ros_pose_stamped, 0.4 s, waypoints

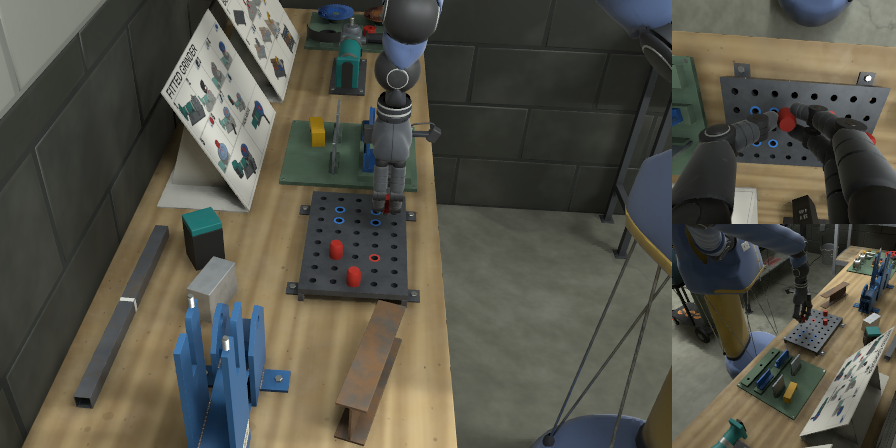R 541 -357 93, 0 -1 -100, 33 94 -1, 11, tips 0 -18 176, 15 17 178, -15 15 177. Camera 957 667 868, -24 -76 -61, -96 28 3
pose: {position: {x: 0.5408, y: -0.3572, z: 0.0931}, orientation: {x: -0.169, y: -0.986, z: 0.004, w: 0.001}}
gripper: {position: 0.0115}
thumb: {thumb_x: 0.0000, thumb_y: -0.0177, thumb_z: 0.1756}
index: {index_x: 0.0152, index_y: 0.0171, index_z: 0.1775}
middle: {middle_x: -0.0152, middle_y: 0.0155, middle_z: 0.1774}

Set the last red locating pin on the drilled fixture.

pose: {position: {x: 0.5741, y: -0.2852, z: 0.0823}, orientation: {x: -0.169, y: -0.986, z: -0.002, w: -0.001}}
gripper: {position: 0.0000}
thumb: {thumb_x: 0.0000, thumb_y: 0.0061, thumb_z: 0.1646}
index: {index_x: 0.0152, index_y: -0.0038, index_z: 0.1686}
middle: {middle_x: -0.0152, middle_y: -0.0028, middle_z: 0.1699}
